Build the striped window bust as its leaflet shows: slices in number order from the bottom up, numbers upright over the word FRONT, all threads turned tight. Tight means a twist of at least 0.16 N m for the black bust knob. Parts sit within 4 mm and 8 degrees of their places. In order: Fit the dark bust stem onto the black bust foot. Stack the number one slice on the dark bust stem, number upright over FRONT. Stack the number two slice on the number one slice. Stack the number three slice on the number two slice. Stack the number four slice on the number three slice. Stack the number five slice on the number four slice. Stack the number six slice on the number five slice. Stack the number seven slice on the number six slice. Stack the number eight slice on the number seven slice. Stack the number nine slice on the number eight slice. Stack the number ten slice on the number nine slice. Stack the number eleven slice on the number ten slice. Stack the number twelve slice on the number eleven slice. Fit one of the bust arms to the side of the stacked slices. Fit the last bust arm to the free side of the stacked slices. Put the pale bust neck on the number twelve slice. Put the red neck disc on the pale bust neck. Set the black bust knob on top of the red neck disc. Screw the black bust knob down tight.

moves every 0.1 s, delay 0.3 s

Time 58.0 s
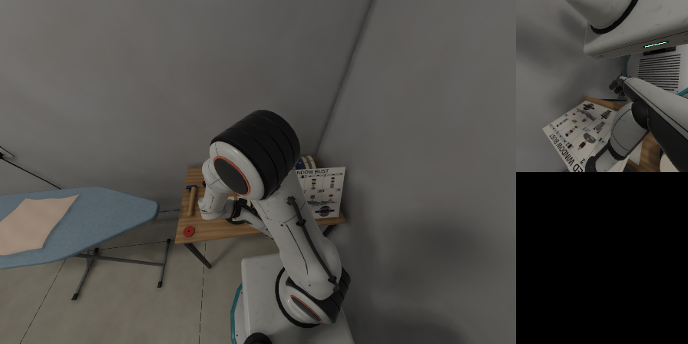C550 R524665339574522563535568436136t521450651i530682651m506682652r482683646l456678618e501542289

R503491515508518517500
R502492518507517517500
R500492521507517517500
R498492524508517518500
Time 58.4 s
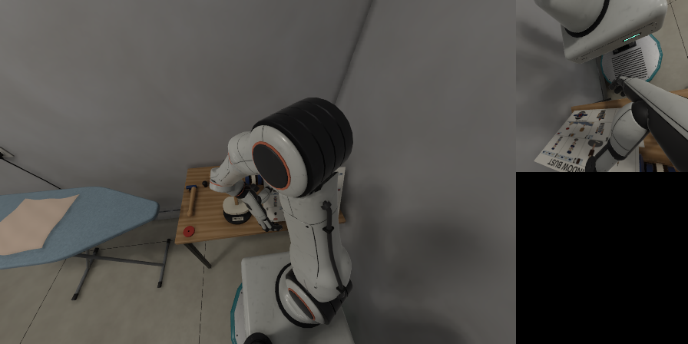C550 R527662342582536544498579439136t521450651i530682651m506682652r482683646l456678618e514536286

R497492528509516518500
R497492532510515518500
R496492535510515518500
R496492539510515517500
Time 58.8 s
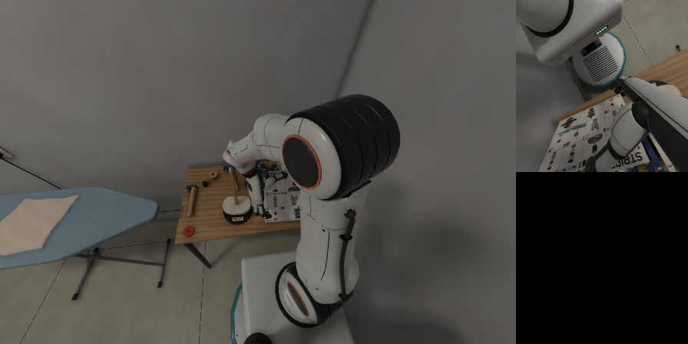C550 R526660350580554526461580454136t521450651i530682651m506682652r482683646l456678618e523534283

R496493542510515517500
R497495545511516517500
R499496548512516517500
R502497550512516516500
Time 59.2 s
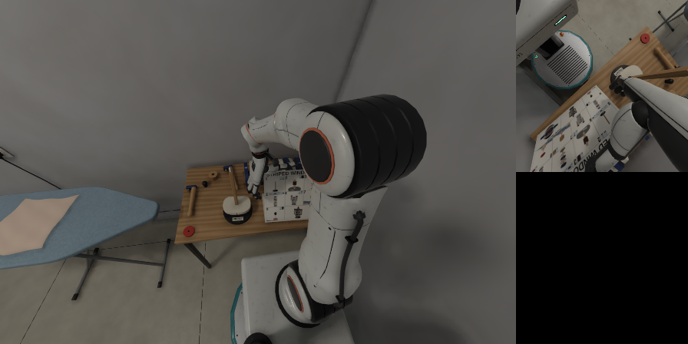C550 R524658365568571517432570478136t521450651i530682651m506683652r482683646l456678618e527534284

R506500551512517515500
R510504550511518514500
R514507549510520513500
R518511547509521512500
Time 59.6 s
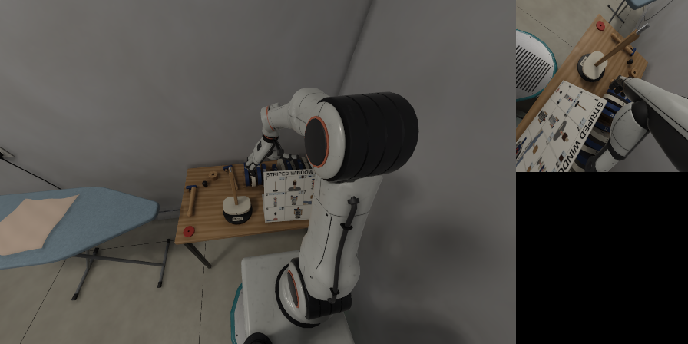C550 R522657386553584513415552509136t521450651i530682651m506683652r482683646l456678618e530535290

R522515543508521511500
R527519538507521510500
R531522532506522509500
R535525525505523508500
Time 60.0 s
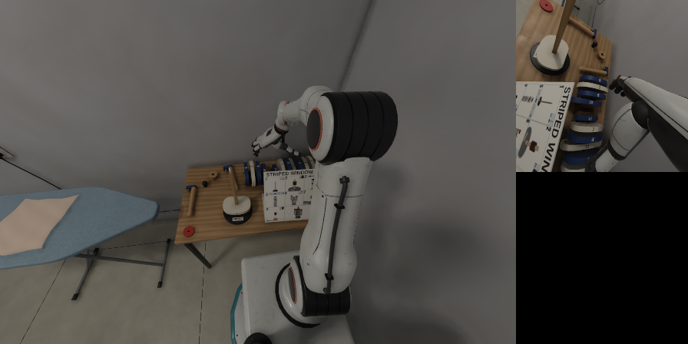C550 R527660408540591510415532542136t521450651i530682651m506682652r482683646l456678618e534540301

R539528518503524507500
R541530514502524507500
R542531512502524506500
R540530511502523506500
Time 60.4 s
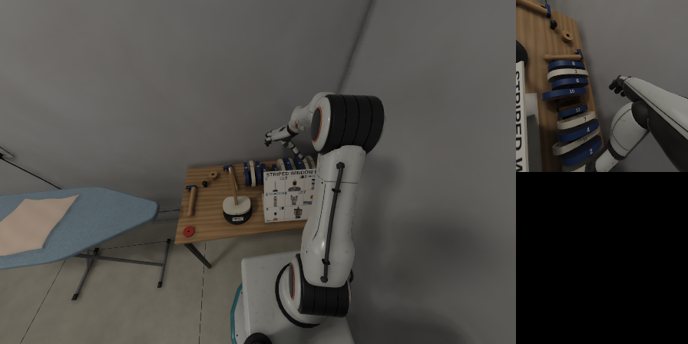C550 R540669423529596504432517571136t521450651i530682651m506682652r482683646l456678618e539547312

R534526508501520505500
R526520506501515503500
R516513503501509502500
R507507501501504501500
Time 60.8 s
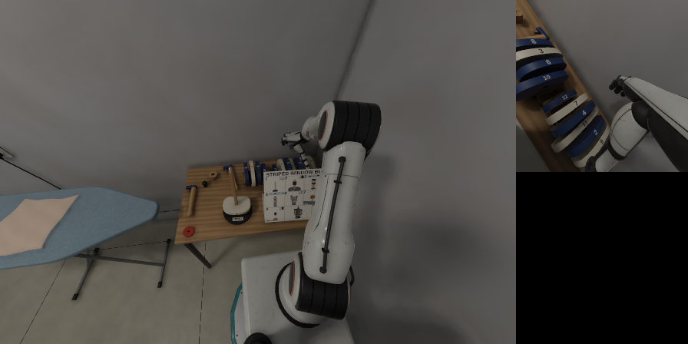C550 R558682428518598496462511592136t521450651i530682651m506682652r482683646l456678618e546554320

R502503500501502499500
R500502499
hold
hold
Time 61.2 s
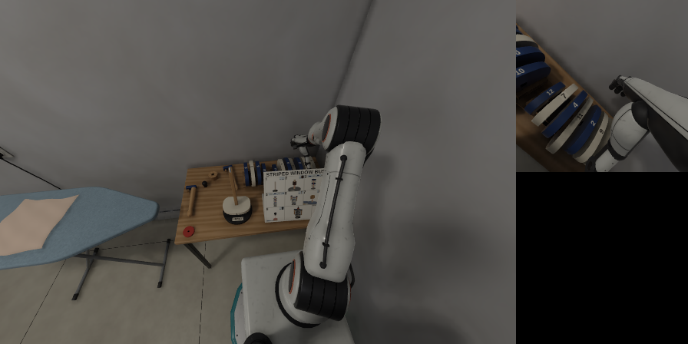C550 R566688430513599494477509597136t521450651i530682651m506682652r482683646l456678618e550558323

hold
hold
hold
R499499498
R498499498
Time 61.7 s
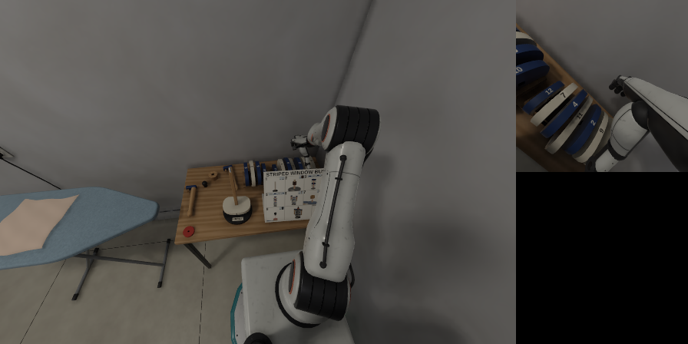C550 R566689430514599494478509597136t521450651i530682651m506682652r482683646l456678618e550558323

R498499498
hold
hold
hold
R500508499
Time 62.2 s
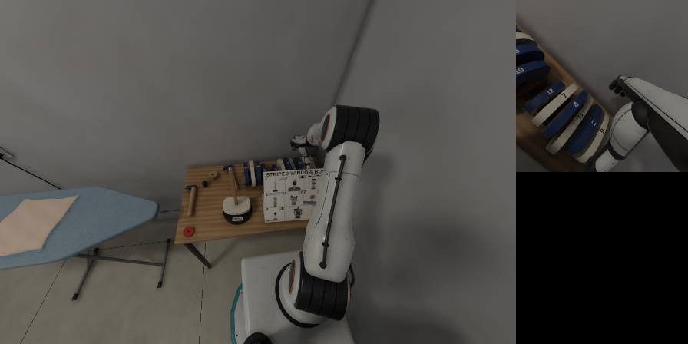C550 R566689430514599494478509597136t521450651i530682651m506682652r482683646l456678618e549558323

R499519499
R499533499
R499540499
R499542498500499500500
R499536499
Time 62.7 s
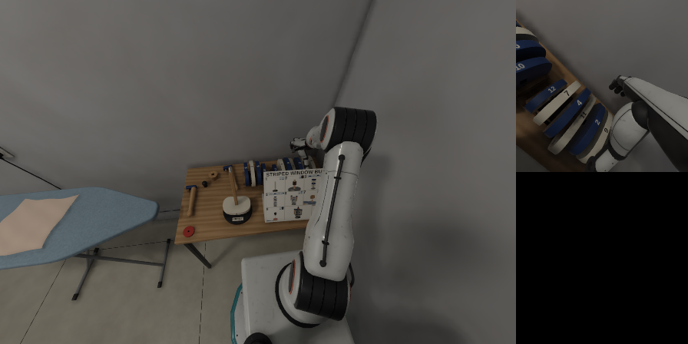C550 R566695430514599494478509597136t521450651i530682651m506683652r482683646l456678618e550560325

R500526499
R500515500
R501505500
R500501499
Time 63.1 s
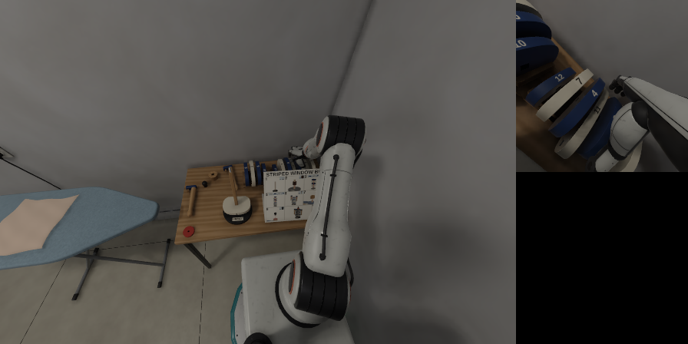C550 R565712430514599494477510597136t521450651i530682651m506682652r482683646l456678618e551569332

hold
hold
R499499503t500503502i500497503m500497503r500497503l501497504
R499499507t500507507i500492508m500491508r500492508l503492509
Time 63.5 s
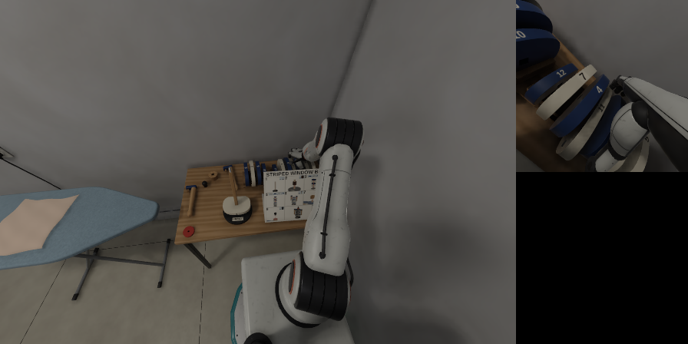C550 R565715430514599494477509597136t521450651i530682651m506683652r482683646l456678618e552572334

R498499509t500512512i500488512m500488512r500488512l504489512
R498499510t501503505i500488511m500488511r500488511l503489511
R498499509t500495494i500487510m500488510r500488510l501491509
R499499507i500487509m500488509r500488509l500490509
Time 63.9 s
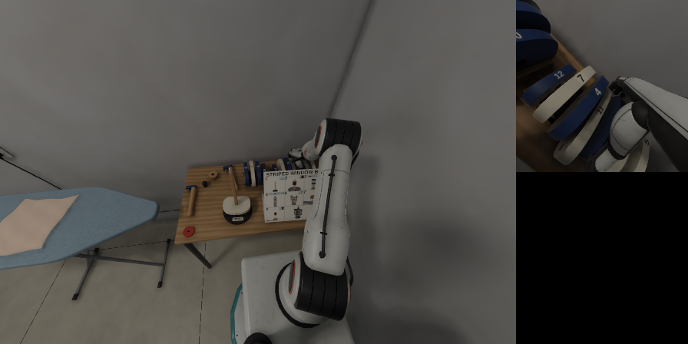C550 R565715432514599494477509597136t521454655i530676656m506676657r482677652l458672625e552573334

R499498505i500488509m500488509r500488508l500489508
Rt500510507i500502498m500502498r500497502l500497502
Rt501520514i500502497m500503496l500501499
Rt501525515i500494499m500501496
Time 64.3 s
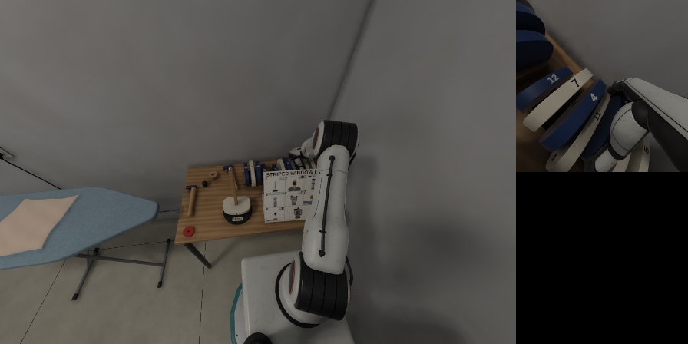C550 R565715435514599494477509597136t521451652i530661670m506661671r482661666l460658638e551575336

R500500500t500513505i500494501
Rt500507504i500491505m500493504r500496503l500496503
Rt500508504i500493504r500494504l500495504
Rt500510504i500493504m500494504l500495504
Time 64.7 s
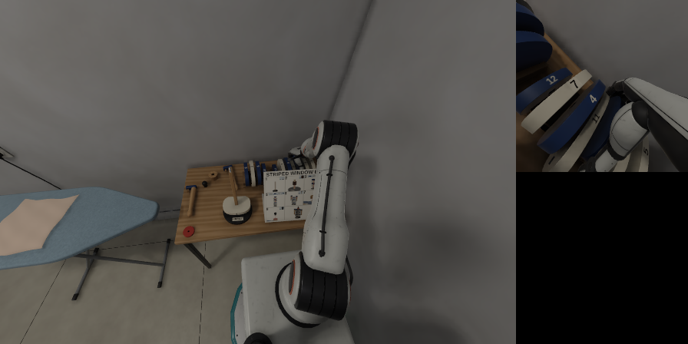C550 R565715436514599494477509597136t522474667i530657670m506661669r482660666l460657639e551575336

Rt500513503i500493503m500492503r500495503l500495503
Rt500514503i500494503m500489503r500496502l500495503
Rt500513503i500494503m500486504r500496502
Rt499512503i500495503m500482505r500497501l500498501
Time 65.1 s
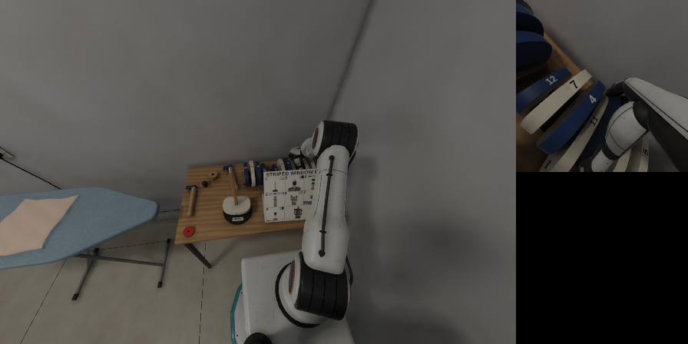C550 R565715436514599495477509597136t522477669i530650674m506659672r482655670l460652643e551576336

Rt499513503i500496502m501484505r500497501
Rt498508501i500499500m501485504
Rt498502499i500505498m501487503
Rt498499498i501514495r498514495l498506497
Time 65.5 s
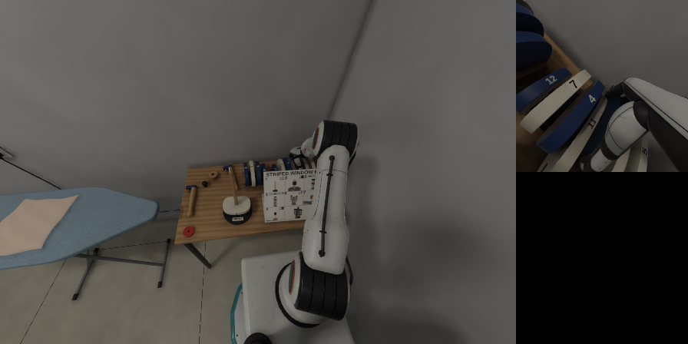C550 R565714436514599495477509597136t522482672i530645677m505663672r482650672l460647646e551575336

Ri502514495m500487503r497514495l494509495
Rt500503501i502514495m500489503r497514495l495505497
Rt500505502i501513494m500491503r498514494l496504497
Rr499513493l498504497
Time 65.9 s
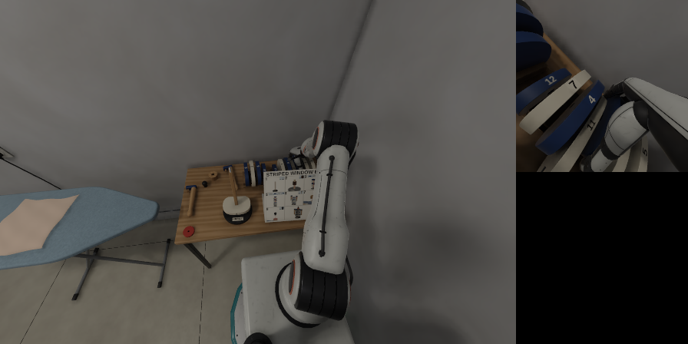C550 R565714436514599495477508597136t522479670i530654674m506661673r481657670l459651644e551575336

Ri500505497r500512493l498504496
Rr500508496l498505496
Rt500506501l498506495
hold
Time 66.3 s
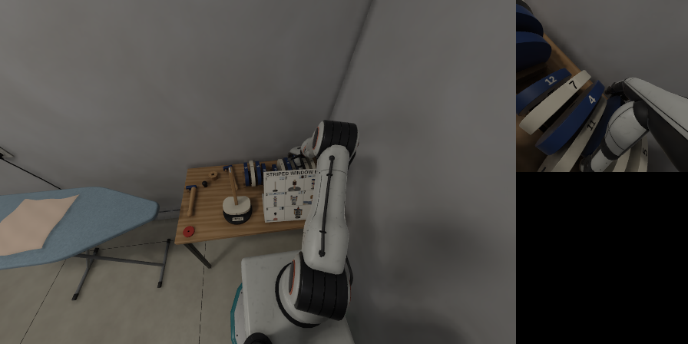C550 R565714436514599495477508597136t522479670i532668667m505661673r478675662l453657639e551575336

hold
hold
R500496497
R500491497
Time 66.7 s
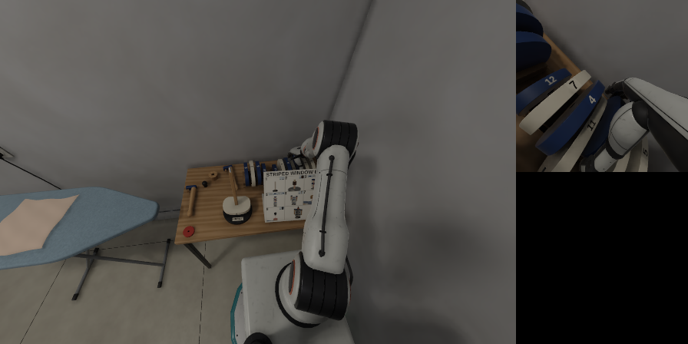C550 R565714436514599495477508597136t522478669i532669667m505661674r478682659l451663634e551576336

R500487499
R500486500
R500490499
R500494499
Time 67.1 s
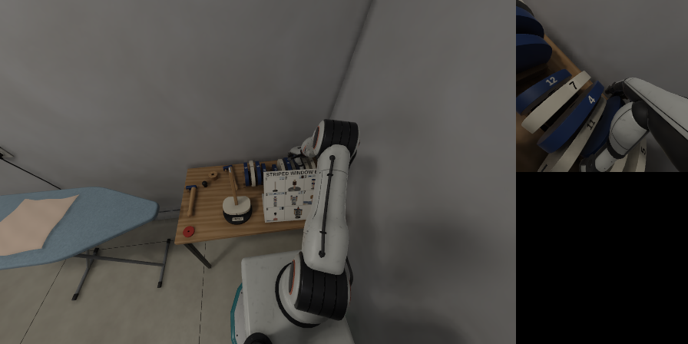C550 R565712436514599495477509597136t522478669i532670667m505660674r478681659l451663634e551574335

hold
hold
R500492499
R500483499
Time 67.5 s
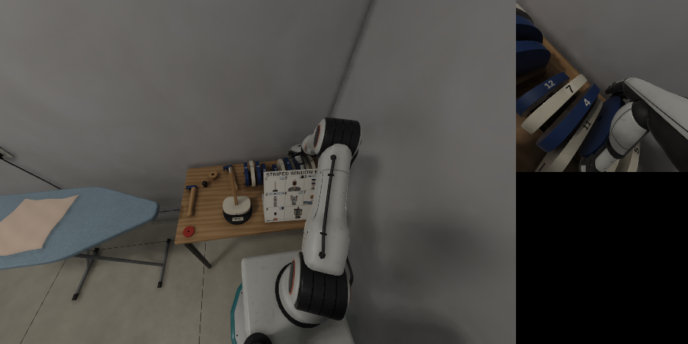C550 R565709436514599494477509597136t523478669i532670667m505660674r478681659l451663634e551572334

R499469499
R498460498500499499500
R497454495499496497500
R494455490497492495500
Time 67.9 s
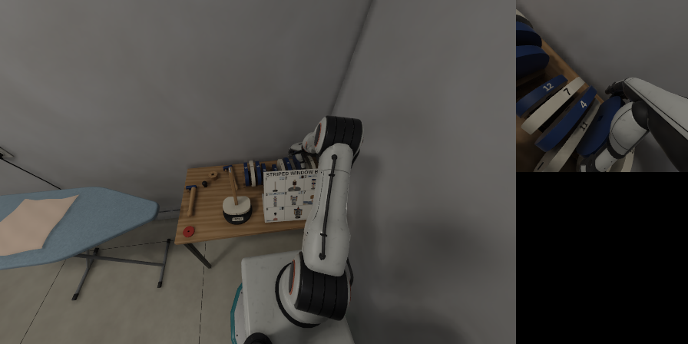C550 R565705436514599494477509597136t523478669i532670667m505660674r478681659l451663634e551570333

R490458485496486491500
R487461481495481488500
R486463480494479487500
R486464481493479486500
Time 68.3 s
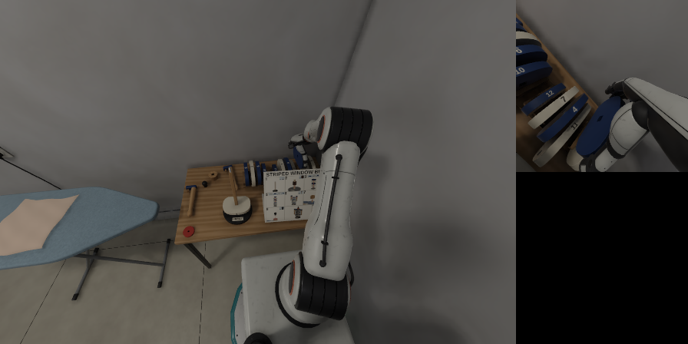C550 R563686433520598494469512594136t523478669i532670667m505660674r478681659l451663634e548560325

R485465482493479485500
R486466483493480485500
R486466484493480485500
R485467484493480485500
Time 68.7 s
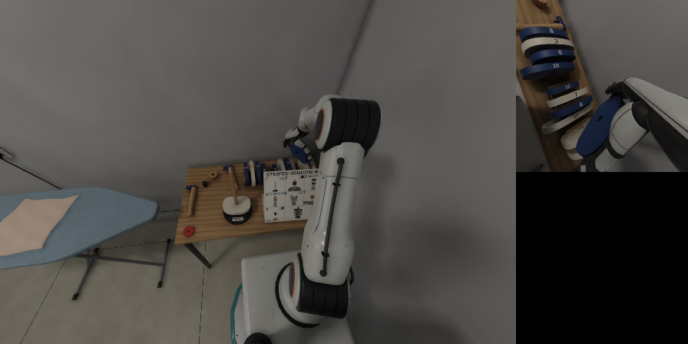C550 R558670426541591497445527579136t523478669i532670667m505660674r478681659l451663634e542550316

R485468484493480484500
R485469484493480484500
R483469485492480484500
R483470485492481484500
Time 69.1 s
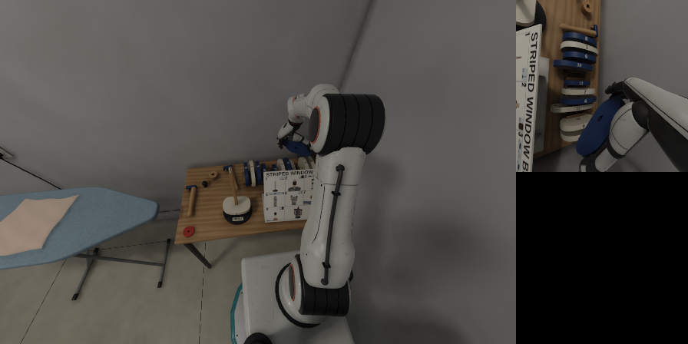C550 R553655420560580505432547557136t523478669i532670667m505661674r478681659l451663634e536544308

R483470485493482484500
R482471483493482484500
R481472482492481483500
R481474483492482483500
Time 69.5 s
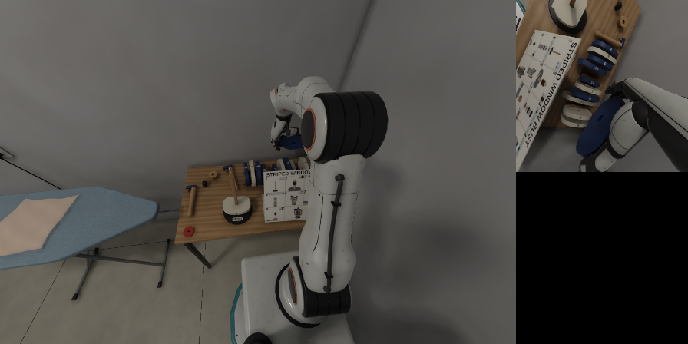C550 R547642414574565519433568530136t523478669i532670667m505661674r478681659l451663634e531540301

R481475482492482483500
R481477481492482482500
R480478480492483482500
R480479481492483482500
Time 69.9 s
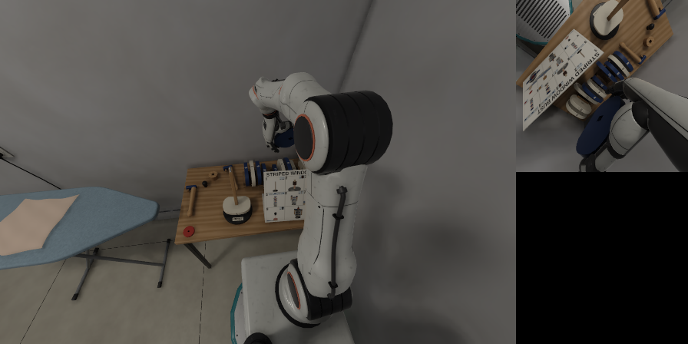C550 R539629408580548535447585504136t523478669i532670667m505661674r478681659l451663634e527537294

R481481480492483482500
R481482479493484482500
R480484479493484481500
R480485479493484481500
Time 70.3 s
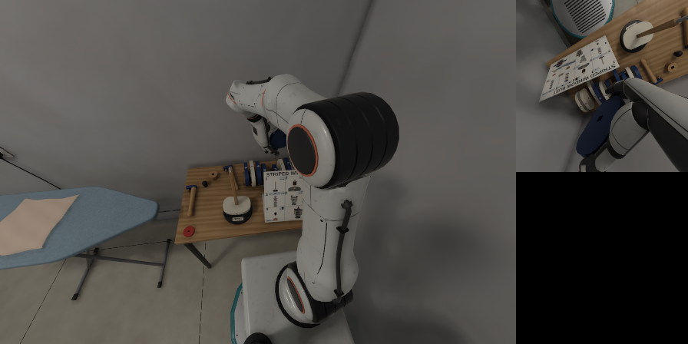C550 R530619401578532553473595482136t523478669i532670667m505661674r478681659l451663634e524535287

R480487479492484481500
R481489479493485480500
R481491480494485480500
R480492480494485480500
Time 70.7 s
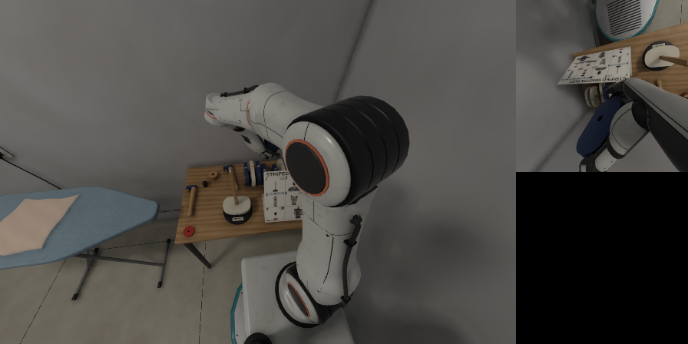C550 R521612394569519570506595469136t522478669i532670667m505661674r478681659l451663634e522533281

R480494480494485480500
R480496481494486479500
R480498482495486479500
R479500482495485480500
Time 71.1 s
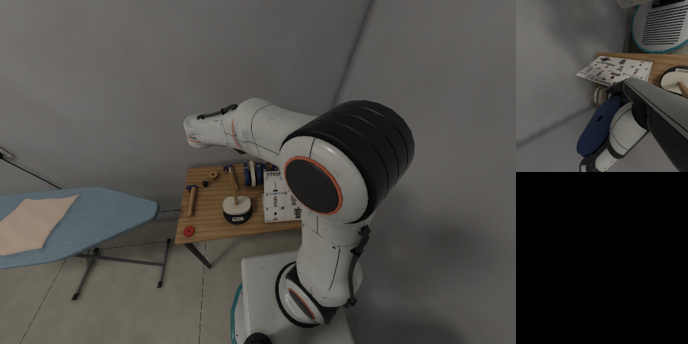C550 R511607386554508584541584465136t522478669i532670667m505661674r478681659l451663634e521533276

R479503482495485480500
R479505483496486479500
R478507484496486479500
R477510485496486479500
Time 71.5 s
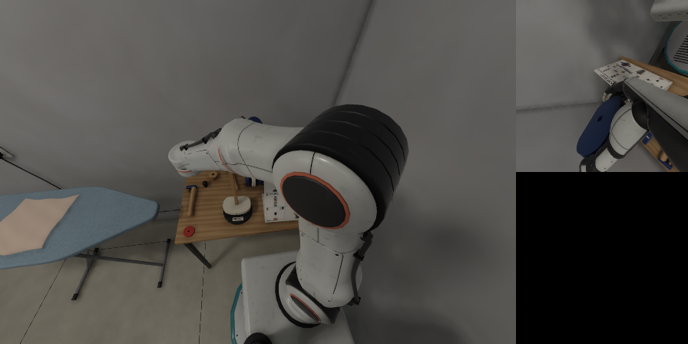C550 R501606379535502594572563472136t522478669i532670667m505661674r478681659l451663634e519533274

R477514485496486479500
R476517486496487479500
R475520487496487479500
R475523488496487479500
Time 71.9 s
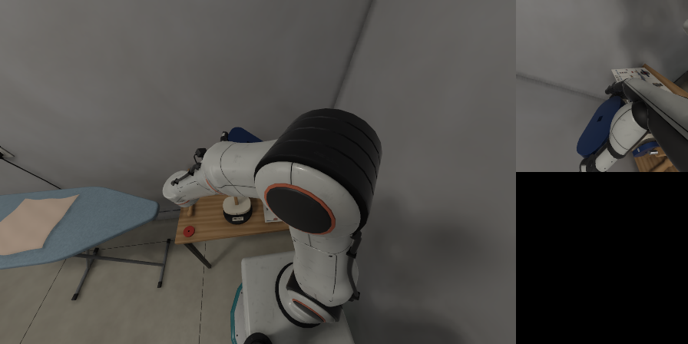C550 R489610372514502599593535487136t522478669i532670667m505661674r478681659l451663634e515533273

R478522489496488482500
R481518491496489485500
R488512494497493489500
R494507496499496494500
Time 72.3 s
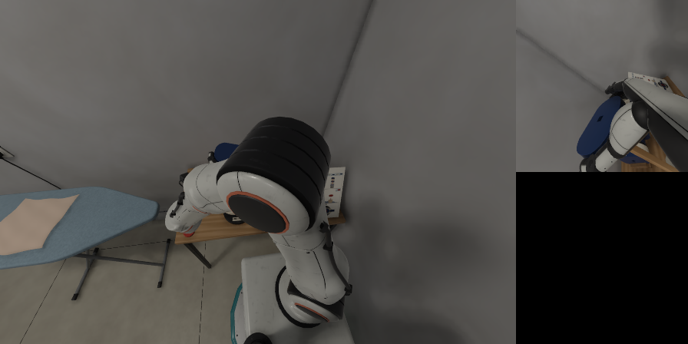C550 R477620367495507600600503504136t522478669i532670667m505661674r478681659l451663634e505537275

R497503498499498497500
hold
R501499500500499500500
hold
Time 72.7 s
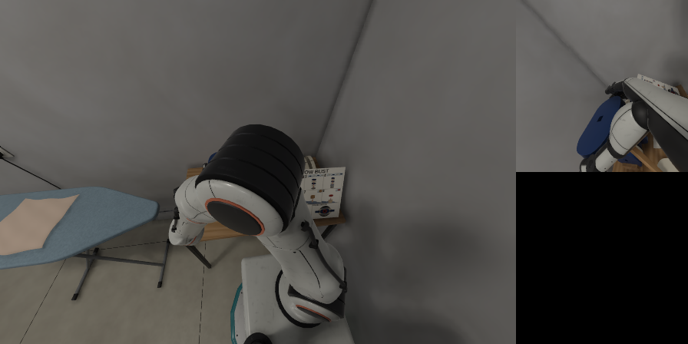C550 R471625364488512598598489514136t522478669i532670667m505661674r478681659l451663634e499539275

hold
hold
hold
hold
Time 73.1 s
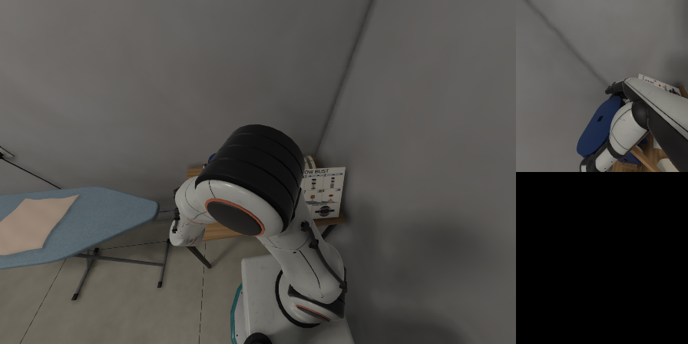C550 R471625365487512598598488515136t522478669i532670667m505661674r478681659l451663634e499539275

R503499500
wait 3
R500505500499502499500
R499511500499503499500
R500516500501502501500
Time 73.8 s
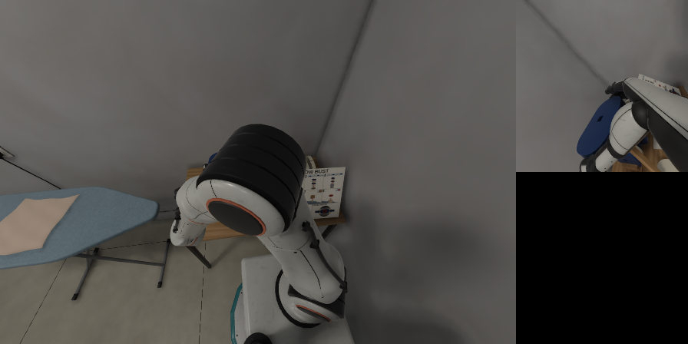C550 R471625365487512598598488515136t522478669i532670667m505661674r478681659l451663634e499539275

R503518499504501504500
R505517498505500506500
R504515497505500506500
R503511498503500504500
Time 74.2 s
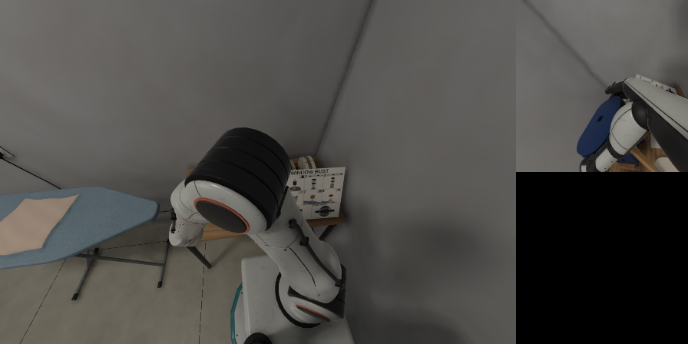C550 R471630365490512599599488512136t522478669i532670667m505661674r478681659l451663634e494542277

R501506499
R499502502
R497501504498500499500
R498501503497500497500
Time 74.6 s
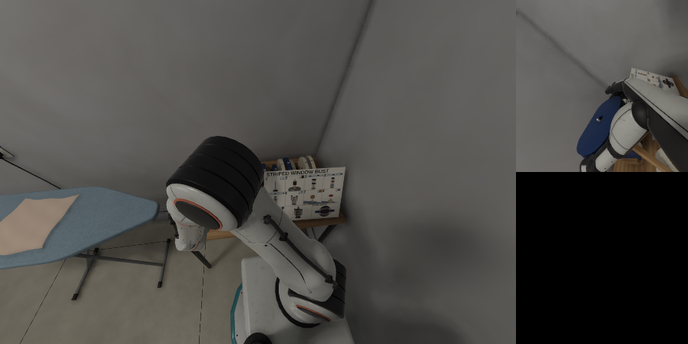C550 R472636364489504599599495511136t522478669i532670667m505661674r478681659l451663634e487547280

R500501501496500495500
R501501500495500494500
R501501500495500495500
R501500500497500497500
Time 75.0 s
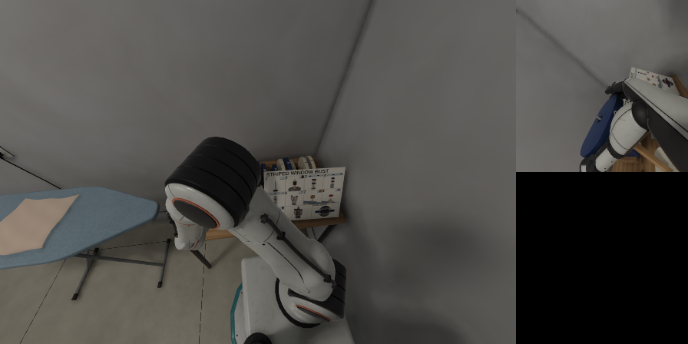C550 R471637365489506599599494511136t522478669i532670667m505661674r478681659l451663634e486547280

hold
hold
R502509500500500500500
R502521500
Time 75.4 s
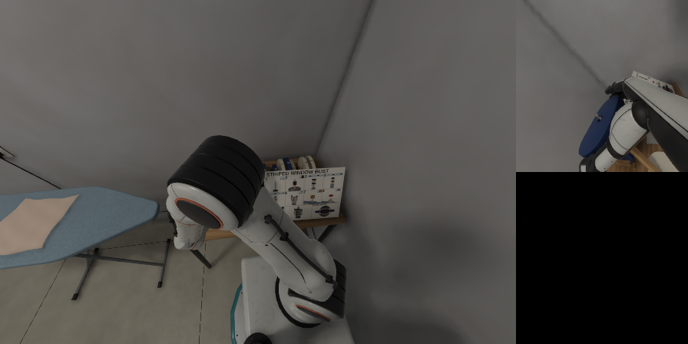C550 R471638365490513599598487512136t523478669i532670667m505661674r478681659l451663634e488546280

R501534500
R501544501l498505495
R501549501
R501549500l498505495
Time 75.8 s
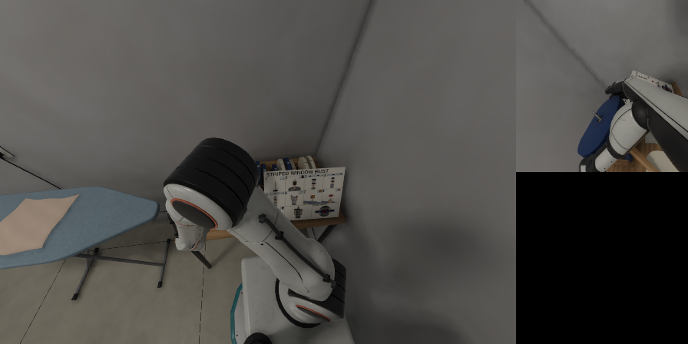C550 R471643365490513599598487512136t523478669i532670667m505660674r478681659l451663634e484549281

R501548500l499504496
R501548501t501507502
R501548501
R501549500
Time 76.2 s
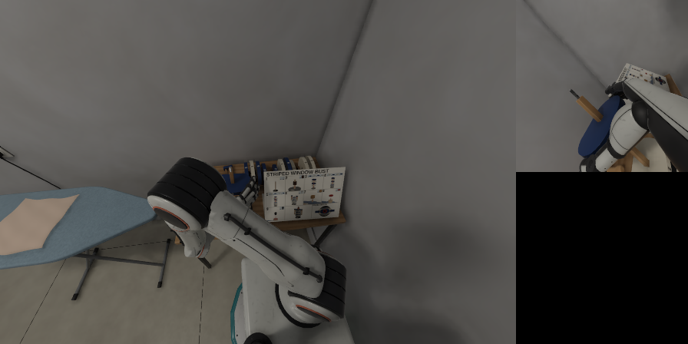C550 R471663365490512599598487511136t522478669i532670667m505661674r478681659l449668629e470565287

R501549500
R501546500
R501537501
R501529500
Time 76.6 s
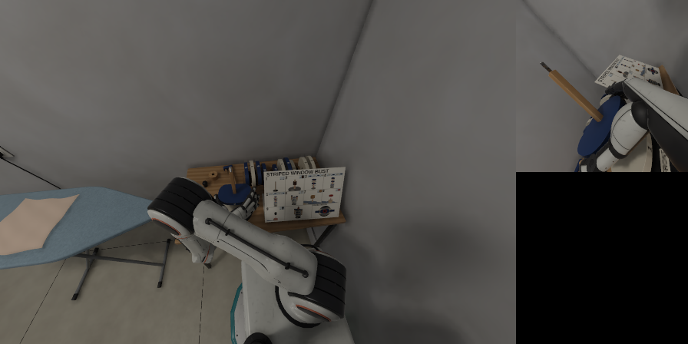C550 R471685365490512599599487511136t522477668i532670667m505660674r478681659l448671626e459584291

R501518500
R501508500
R501502500
R501500500
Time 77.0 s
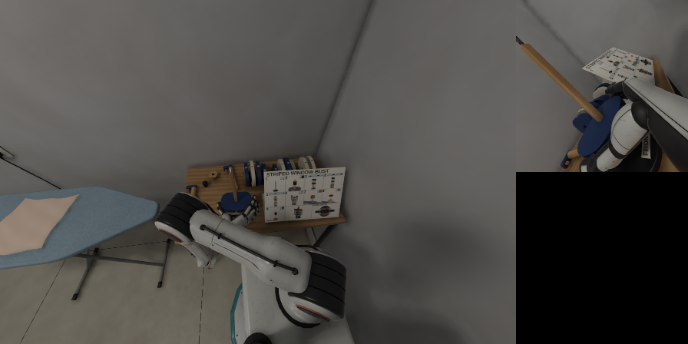C550 R471703365490512599598487511136t522477668i532670667m505660674r478681659l448671626e454601293

hold
hold
Rt500504501m500496501
Rt500499500m500500501
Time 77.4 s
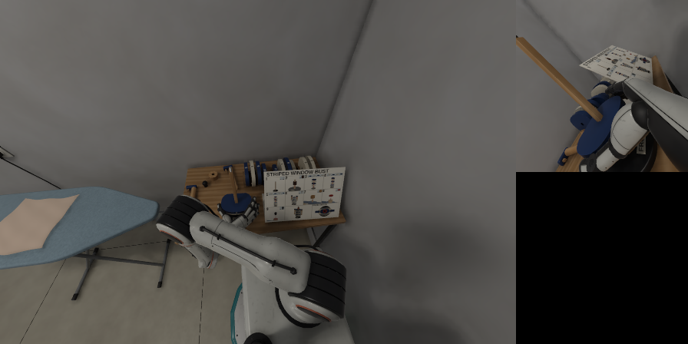C550 R471705365490513599598487512136t523477668i532670667m505661674r478681659l448671626e454603293

Rt500499499i500501499m500501499r500501499l500501499
Rt500498499i500502498m500501498r500502498l499502498
Rt500497500i500503498m500502498r500503498l499502497
Rt500496500i500503498m500503498r500503497l499503497
Rt500490495i499508492m500510491r502505494l502505494
Rt499482487i499504492m500515486r503500493l505506492
